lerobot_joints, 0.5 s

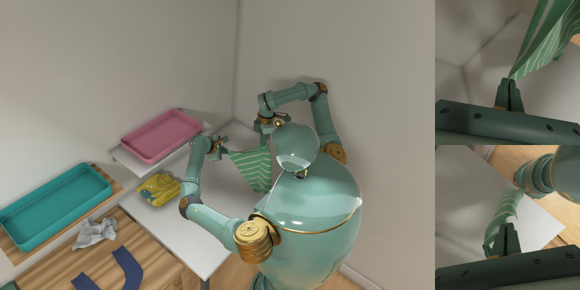R joints 123 49 -84 127 164 -125 -105, 330 -185 1174, -1 0 -100, -76 65 0, 3. L joints 74 1 -61 70 108 -80 -66, 512 -159 1028, -7 -73 -68, -59 58 -56, 2. Torso joints 336. Base. Camera -213 731 2106, 49 -56 -67, -75 -66 1
{"right_j1.pos": 123.3, "right_j2.pos": 49.2, "right_j3.pos": -83.6, "right_j4.pos": 127.0, "right_j5.pos": 164.0, "right_j6.pos": -124.6, "right_j7.pos": -104.7, "right_grip.pos": 2, "left_j1.pos": 73.5, "left_j2.pos": 0.6, "left_j3.pos": -60.7, "left_j4.pos": 69.6, "left_j5.pos": 108.4, "left_j6.pos": -80.5, "left_j7.pos": -66.0, "left_grip.pos": 2, "t1.pos": 336.1, "forward.pos": 0.0, "left.pos": 0.0, "turn_left.pos": 0.0}

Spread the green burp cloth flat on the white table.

{"right_j1.pos": 122.1, "right_j2.pos": 49.4, "right_j3.pos": -81.6, "right_j4.pos": 129.2, "right_j5.pos": 164.5, "right_j6.pos": -124.7, "right_j7.pos": -114.3, "right_grip.pos": 0, "left_j1.pos": 81.3, "left_j2.pos": -3.1, "left_j3.pos": -61.4, "left_j4.pos": 65.0, "left_j5.pos": 109.0, "left_j6.pos": -87.2, "left_j7.pos": -71.5, "left_grip.pos": 1, "t1.pos": 335.1, "forward.pos": -0.1, "left.pos": 0.0, "turn_left.pos": 0.0}
